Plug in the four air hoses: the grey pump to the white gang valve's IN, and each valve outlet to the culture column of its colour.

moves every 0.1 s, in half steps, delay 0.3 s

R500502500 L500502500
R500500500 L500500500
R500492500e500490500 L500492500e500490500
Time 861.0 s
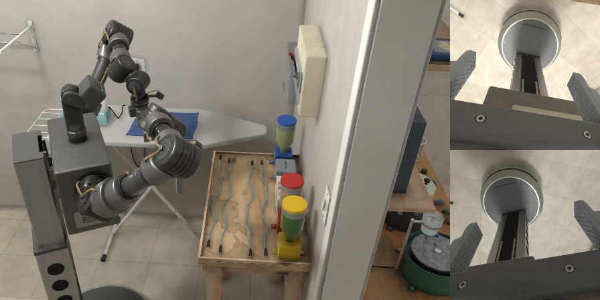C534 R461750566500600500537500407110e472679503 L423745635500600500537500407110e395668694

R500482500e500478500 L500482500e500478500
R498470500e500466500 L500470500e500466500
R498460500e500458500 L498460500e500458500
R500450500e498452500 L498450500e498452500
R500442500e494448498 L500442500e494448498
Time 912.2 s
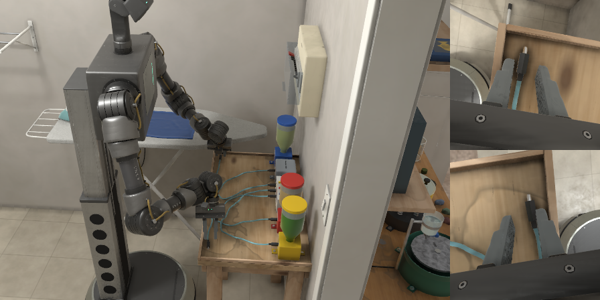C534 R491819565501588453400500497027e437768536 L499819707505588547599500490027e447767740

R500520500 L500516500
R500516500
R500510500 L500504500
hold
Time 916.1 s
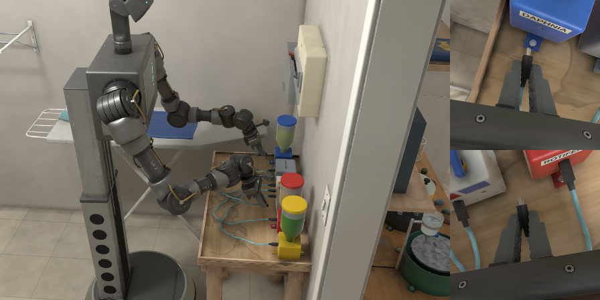C534 R546812609546588493485500401011e460768564 L551814702547588502503500400011e450772720

hold
hold
hold
R502504506 L506504500
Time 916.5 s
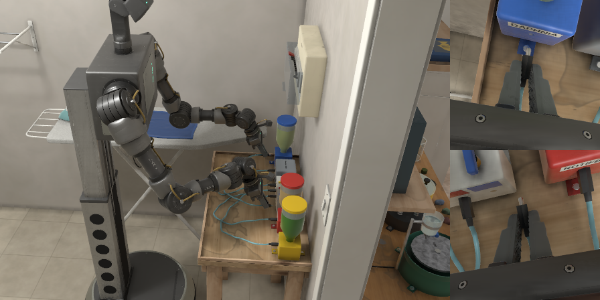C534 R548814610547588497494500400011e460767565 L553814702547588497494500400011e452771719

R504504512 L510506500
R508506524 L518508500
R515508532 L524510500
R519508532 L526508500
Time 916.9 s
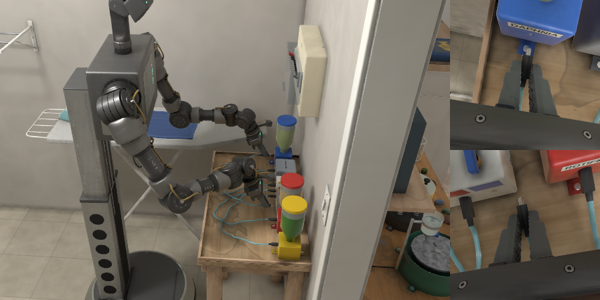C534 R548815612546588497494500400011e461767566 L553815702547588497494500400011e453771719

R520506524 L526504500
R522504512 L526500498
R524504504 L532500497
R530504500 L536502499
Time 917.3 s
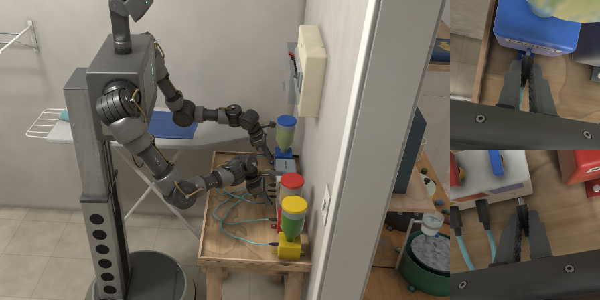C534 R551815617547588497494500400011e465765570 L557816702546589497494500400011e457769719

R534504499 L536502499
R538502497 L536502499
R542502497 L538502499
R546502497
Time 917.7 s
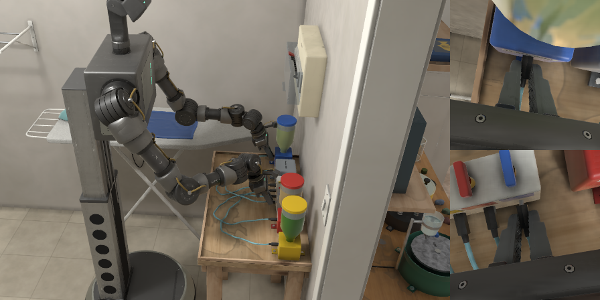C534 R553816618545589497495499400011e468764573 L559816701545589497494500400011e461767718

R544504497
R540502497
hold
hold
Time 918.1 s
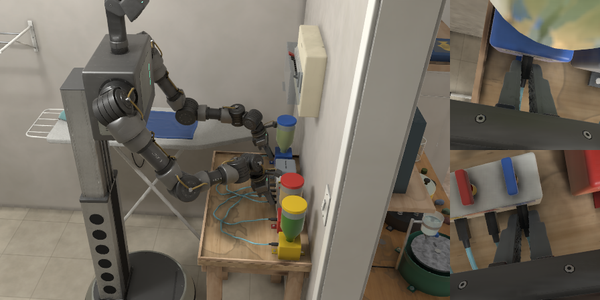C534 R554816618544590497495499400011e469763575 L559816701544590498494500400011e462767717

R534502497 L534502499
R528502498 L526502500
R518502498 L518502500
R508502498 L508502500
